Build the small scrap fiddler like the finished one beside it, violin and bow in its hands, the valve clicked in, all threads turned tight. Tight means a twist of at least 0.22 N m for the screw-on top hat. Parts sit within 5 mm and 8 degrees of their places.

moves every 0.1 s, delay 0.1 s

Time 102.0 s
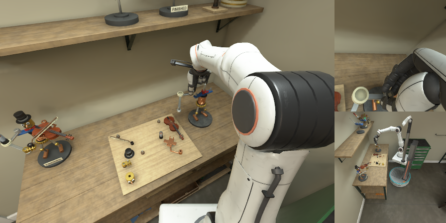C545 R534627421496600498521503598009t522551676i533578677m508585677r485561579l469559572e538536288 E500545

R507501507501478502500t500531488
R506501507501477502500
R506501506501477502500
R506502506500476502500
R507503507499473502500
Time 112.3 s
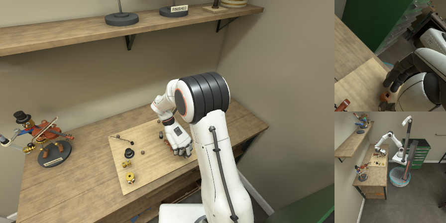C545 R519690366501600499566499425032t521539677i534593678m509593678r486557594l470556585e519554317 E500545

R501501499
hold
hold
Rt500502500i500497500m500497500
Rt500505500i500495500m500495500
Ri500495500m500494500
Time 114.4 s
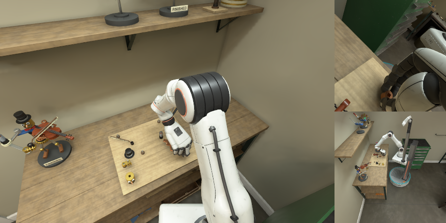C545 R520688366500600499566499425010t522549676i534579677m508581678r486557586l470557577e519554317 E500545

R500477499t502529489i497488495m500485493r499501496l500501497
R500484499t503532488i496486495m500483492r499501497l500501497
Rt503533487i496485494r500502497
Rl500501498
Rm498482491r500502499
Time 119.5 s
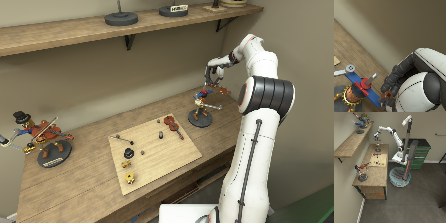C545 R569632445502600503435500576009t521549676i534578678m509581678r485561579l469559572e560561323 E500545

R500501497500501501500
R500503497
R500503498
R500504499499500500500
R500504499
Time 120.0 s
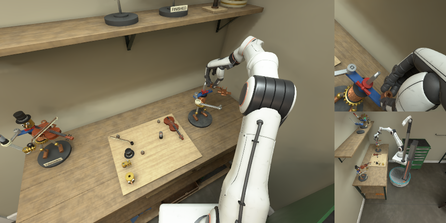C545 R568634444501600502436499577009t521549676i534578678m509581678r485561579l469559572e560560323 E500545

R500505499
R500504498
R500504499
R500504499
R499504499
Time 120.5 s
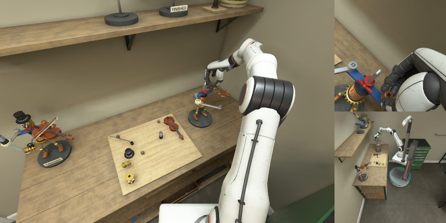C545 R569637445501600502436499577009t521549676i534578678m509581678r485561579l469559572e560561324 E500545

R499504498
R500504498m498479489
R500504499
R500503499
hold
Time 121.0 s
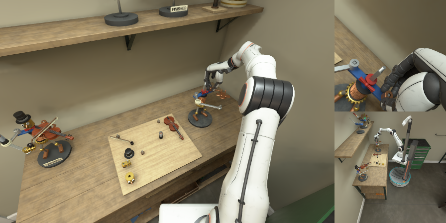C545 R569640445501600502436499577009t521549676i534578678m506580677r485561579l469559572e560561324 E500545

hold
hold
hold
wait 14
Rt501521493i498491496m501487493
Rt500505499i499498500m501497499
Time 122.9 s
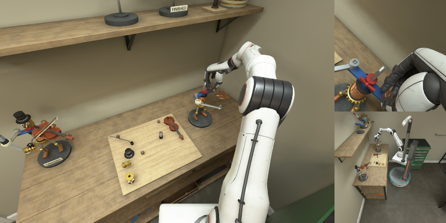C545 R569640444501600502436499577008t521549676i534578678m506580677r485561579l469559572e560562324 E500545

Rt500499500i500501500m500501500
Rt500499500i500502500m499501500
Rt500499500i500502500m499502500
Rt500498500i500502500m500502500
Rt500494500i500510500m501507500r500499502l500499502
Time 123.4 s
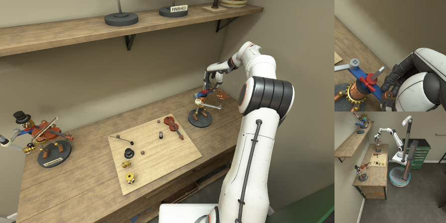C545 R569640444501600502436499577014t521546677i534581678m506582678r485561579l469559572e560562324 E500545

Rt500491500i500515500m502512500r501495505l501497507
Rt500494500i500511500m502509500r501499507l500498505
Rt500498500i500504500r501499505l501498508
Rr499502506
Rm501500500r499501505l501499506
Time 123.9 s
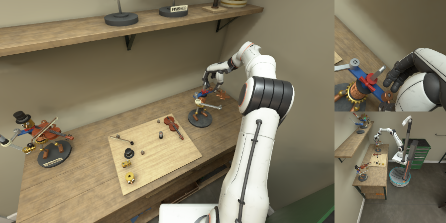C545 R569640444501600502436500577034t521538677i534594678m508593678r486559586l469557578e560562324 E500545

R499496499r499500503l501500503
R497485499501499500500r500500502l501500502
R493470499501498500500r500499502
R488454498500496500500
R481451494499494500500
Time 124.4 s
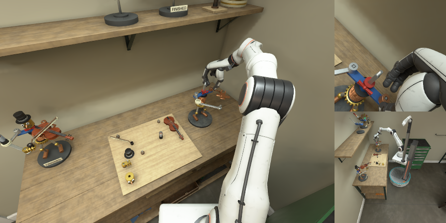C545 R567633444501600502435499576033t521539677i534593678m509593678r486559592l470556584e559560323 E500545

R470465482499493500500r500499501
R461484470500493500500
R458502462500494500500r500499501
R459516460499495501500
R461524461499495501500
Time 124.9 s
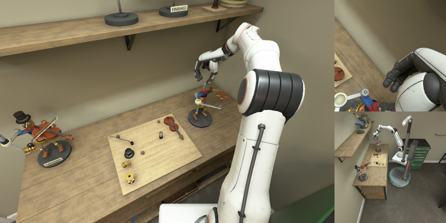C545 R551620434501600503427499568033t521539677i534593678m509593678r486558593l470556584e552549313 E500545

R461526462499495500500
R461527463499495501500
R462529464499495501500
R462531466499496501500
R460532468499496500500
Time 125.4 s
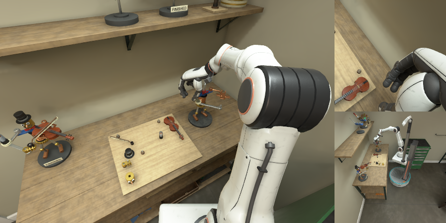C545 R529635414501600502421499561033t521539677i534593678m509593678r486557593l470556584e544540298 E500545

R460534472499496500500
R460536475500497501500
R461538480500498501500
R461540482500498501500
R462541483500498501500
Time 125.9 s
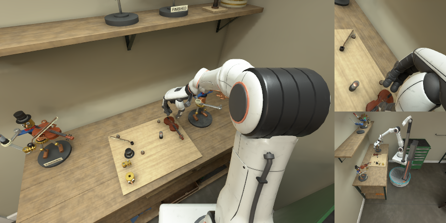C545 R507654400501600502417500556033t521539677i534593678m509593678r486557593l470556584e538538295 E500545

R466539482500498501500
R476531484
R487520488501499501500
R495508494
hold
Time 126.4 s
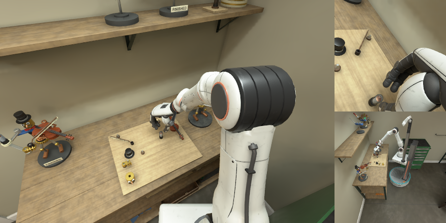C545 R491673391501600501416500553033t521539677i534593678m509593678r486557593l470556584e533541300 E500545

hold
R501499499
R501501499
R500506499
R500513500
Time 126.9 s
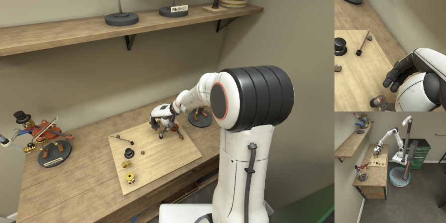C545 R491674391500600501415499553033t521539677i534593678m509593678r486557593l470556584e533541301 E500545

R501520499
R501523499
R501521499
R500514499
R501506499
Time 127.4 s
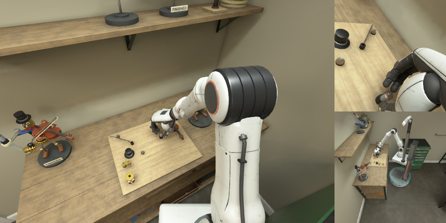C545 R491684391500600501415500553033t521539677i534593678m509593678r486557593l470556584e532545307 E500545

hold
hold
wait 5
Rt500505500i500496500m500496500
Rt500506500i500495500m500495500
Ri500495500m500495500
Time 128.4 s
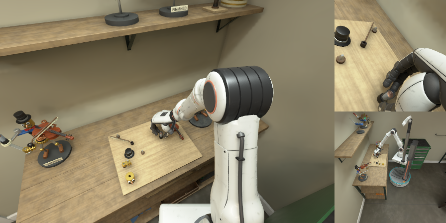C545 R491686391500600501415499553031t521540677i534593678m509593678r486557593l470556584e532546309 E500545

Rt500505500i500495500m500495500
Rt500504500i500495500m500495500
Rt500505500i500495500m500495500
Rt500505500i500495500m500495500
Rt500500499i500495500m500500499
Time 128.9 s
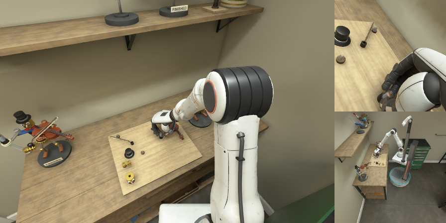C545 R491686391500600501415499553016t521547677i534584678m509585678r486557593l470556584e532546309 E500545

R501499499t500499499i500495500m500500499
Rt500505499i500499500m500497499
Rt501516496i499496498m500492498r500500498l500500498
Rt502524493i498493496m499489496r500500496l501500496
R501498499t502521493i498492496r500500496
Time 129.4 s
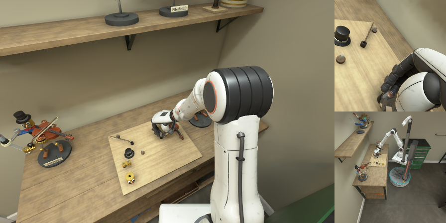C545 R491686391500600501415499553012t521549677i534580678m509584678r486557593l470556584e532546309 E500545

R501495499i498491497m499489495r500500496l501501496
R500491499m500488495r500500496l501501496
R500486499t501520494r500501496
R501481499i498490497r500501496l500501497
R501477499t500521493i498490496r500501496l500501497
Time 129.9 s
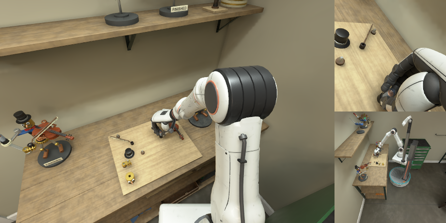C545 R491683391500600501415499553010t522551676i534580678m509584678r486557586l470557578e532544306 E500545

R501477499m499487494r500501496l500501497
R501486500t501522492r500501497l500501497
Ri497490496r499501497
Rt501524491i497489496m499486494r499502498l500501498
hold
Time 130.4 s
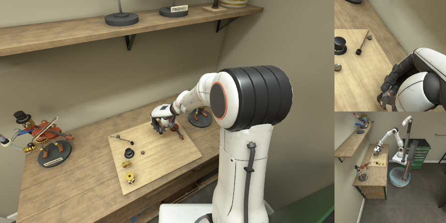C545 R491675391500600502415499553009t522551676i534580678m509584678r486559581l469559573e533541301 E500545

R502498499t501524491r500502499
R506493502
R512487506501500501500t500524491
R519480510502500501500t500525491i497487495m499485493
R526475512502499502500
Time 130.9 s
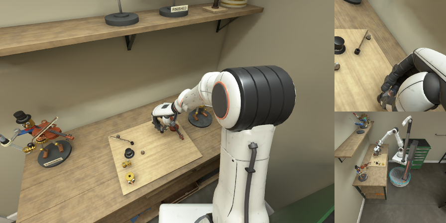C545 R494672393500600502415499553009t522551676i534580678m509584678r486561579l469559572e534541301 E500545

R535469514502499502500
R541465515502499502500
R541460515502499502500
R538458514
R537457514
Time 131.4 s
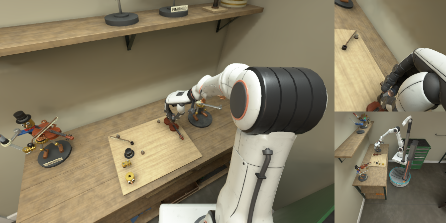C545 R512655401496600507415493552009t522551676i533580678m508583678r486561579l469559572e541539296 E500545

R537456515
R537457515
R539458515
R541462516
R540472515500500500500
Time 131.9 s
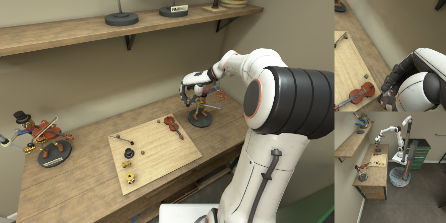C545 R532632409496600507415493551009t522551676i533580678m508583678r486561579l469559572e546539296 E500545

R530494510
R518509505
R507509501
R502502499
Rt499525491m500485493
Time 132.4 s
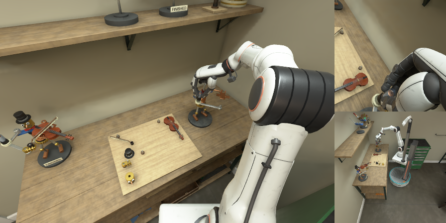C545 R546628414495600507415492551009t522551676i533580678m508583678r486561579l469559572e551542301 E500545

hold
Rt500529488i497485494m500483492
R499502499501500500500t501532487i497484494m500482491
R499504498
R499505498501501500500
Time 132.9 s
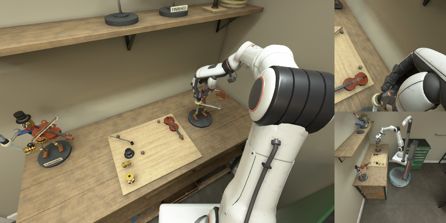C545 R546628414496600507415492551009t521552676i533580678m509584678r486561579l469559572e551542301 E500545

R500504499
R500504499
R500505499
R500504499
R500505499
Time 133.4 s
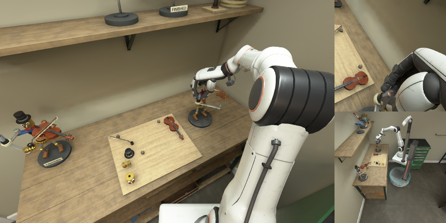C545 R546631414496600508415492552009t521551676i534580678m510584678r486561579l469559572e551542301 E500545

R500505499
R500506499
R500508499
R500509499
R501509499
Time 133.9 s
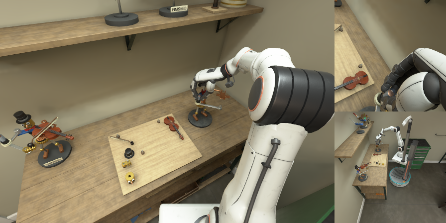C545 R545633414495600508415492552009t521551676i534579678m510584678r486561579l469559572e551542301 E500545

R501508499
R501509500
Rt504533486m498483492
hold
hold
R502501500
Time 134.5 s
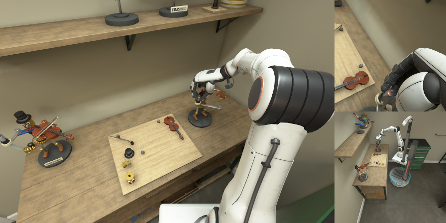C545 R545634414495600509415491552008t522552676i534580678m508583677r486561579l469559572e551542302 E500545

R502495500
R501495500500500500500
hold
hold
hold
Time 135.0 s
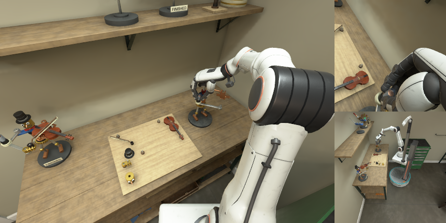C545 R546633414495600508415492552008t522552676i534580678m508583678r486561579l469559572e551542301 E500545

hold
Rt503530488i497486494m500484493
R500498498t502523492i498490496m500487495r499501499
hold
Rt502525491i497489496m500486494
Rt503528489i497487495m499484493
Rt503532487i496485494m499483492
Rt503525491i497488496m499486494
Rt501509498i499496499m501495499
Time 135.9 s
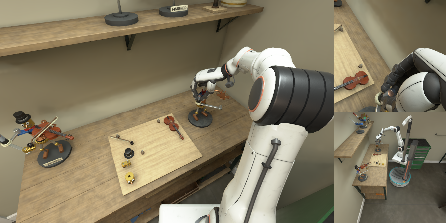C545 R545633414495600508415492552008t521552676i534580678m508584678r485561579l469559572e551542301 E500545

Rt500499500i500501500m501501500l500500501
Rt500499500i500501500m501502500l500500501
Rt500498499i500502499m500502499l501500500
Rt500498500i500502500m500502500l501500500
Rt500495500i500507500m500505500r500499502l501499501
Rt500491500i500511500m500510499l500500504
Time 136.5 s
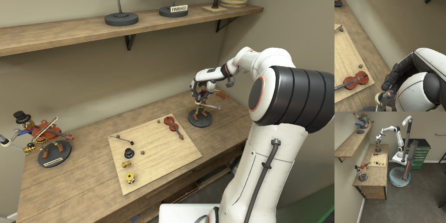C545 R545633414495600508415492552016t521548676i534584678m509587679r485561579l469559572e551542301 E500545

Rt500492500i500509500m500508499r500497508l500499506
Rm500503499r500498505l502496506
R500497499m500499500r500498509l502497507
R500489499m500498500r500499507l501500504
R500480499r500499506l500501504
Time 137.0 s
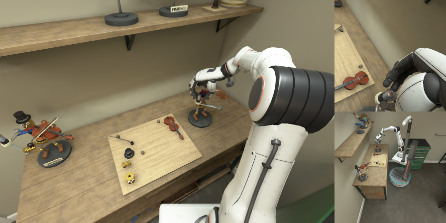C545 R545632414495600508415492552033t521540676i534593678m509595678r486557589l469555581e551542301 E500545

R500476499r500500503l501500502
R500479499
R500487499l501499501
hold
hold
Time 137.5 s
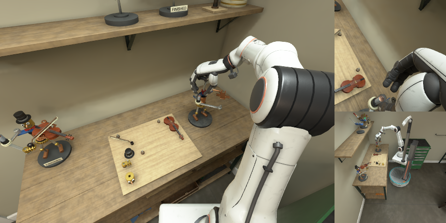C545 R545622414495600508415492552033t521539676i534593678m509594678r486557593l470556584e550541299 E500545

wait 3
Rt500494501i499508502m500495497
Rt499478503i496526504m499478480
Rt500461502i494538502m499471456
Rt501458499i491539498m500474444
Rt501467496i492530494m501491453
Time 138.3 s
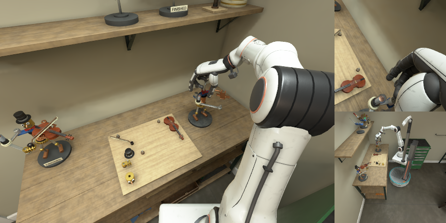C545 R545623414495600508415492552064t521510679i529626682m507566644r486557594l470555584e550541299 E500545

Rt501481496i494516495m501499474
Rt500491498m501501490
Rm500500496
Rm500500498
R498498498500501500500t500503501i499500500
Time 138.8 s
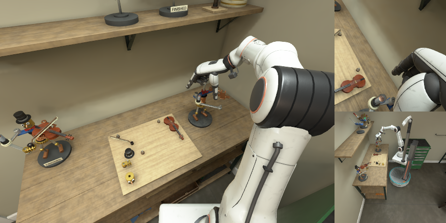C545 R545623414495600508415492552097t521484675i522643678m509562606r486557594l470555584e550541299 E500545

R489495494500506500500t500508502i500494500
R478492488499512500500t500513502i500491500
R465489481499519500500t500514501i500490500
R456488477500523499500t500510499i500490499
R454491471500522499500t500508499i500489499
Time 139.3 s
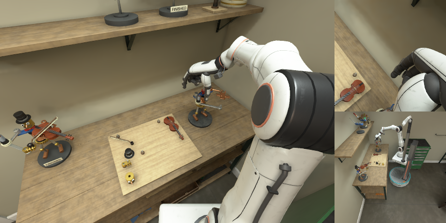C545 R534619408497600507429493570076t522499677i522632678m509562606r486557594l470555584e545536288 E500545

R456496467500520499500t500510500i500489500
R460502465500517500500t500513500i500488500
R463506464499514500500t500512500i500487500
R466509463499512500500t500510500i500488500
R467510463499511500500t500510500i500495500
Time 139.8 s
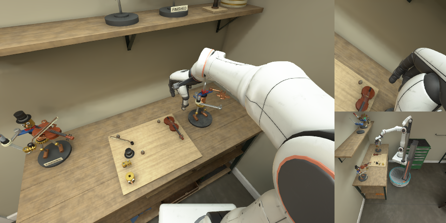C545 R512620391501600507456494589050t522515677i522612678m509562606r486557594l470555584e539532261 E500545

R470511464499510501500t500510500i500496500
R473512467499509501500t500501500i500496500m500500499
R475513469499509501500t500499500i500499500
R477513471499509500500t500503500i500499500
R478514473499510500500t500512499i501490499m500500499r500500499l500500499
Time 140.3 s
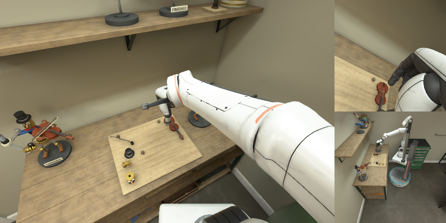C545 R496627372501600507473494596041t522522677i522606678m509562605r486557594l470555584e545533247 E500545

R478516474498511501500t500503500i500499500m500500501r500500501l501500500
R479518475498512501500t500506499i500495499m501500500r500500499
R479520474499513500500t499497500i499505500m500500501r500500501l500500501
R477524473499515500500
R475527473499518501500
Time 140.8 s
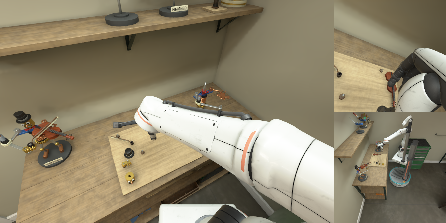C545 R483637358502600505495495600031t521529676i522603677m509562605r486557594l470555585e550534248 E500545

R473534471498522501500
R473539470498525501500l501500500
R472543470498528501500
R471544470497529502500
R470542470497528502500
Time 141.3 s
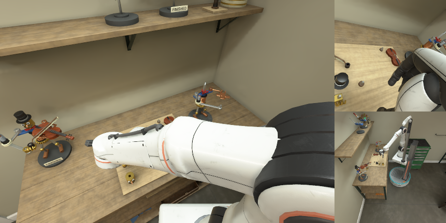C545 R468657341502600503540496591035t521527676i522605678m509562605r486557594l470555585e534532265 E500545

R469540468497528502500
R474531473498523501500
R481521481498516501500
R489511489497509502500
hold
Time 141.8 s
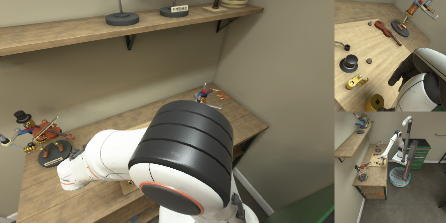C545 R454674328501600502574498568035t521527676i522606678m509562605r486557594l470555585e506539274 E500545

hold
hold
hold
hold
R501500501
hold
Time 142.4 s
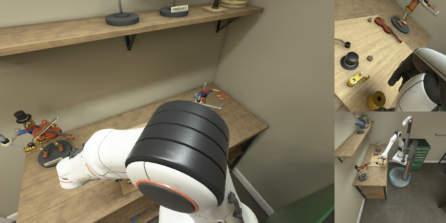C545 R454674327500600500574500567035t521527676i522606678m509562605r486557594l470555585e504540275 E500545

R501500501
hold
hold
R501506501
R501512502
